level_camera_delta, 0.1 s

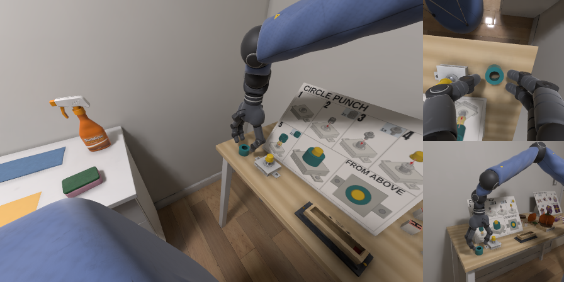R 141 406 490, 0 100 0, -53 0 85, 54, tips 0 -39 176, 15 38 178, -15 37 178. Base. Camera 1286, 0 63 78, 100 0 0

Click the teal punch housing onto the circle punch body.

R500510499500500500501t500500500i500500500m500500500 B500500500
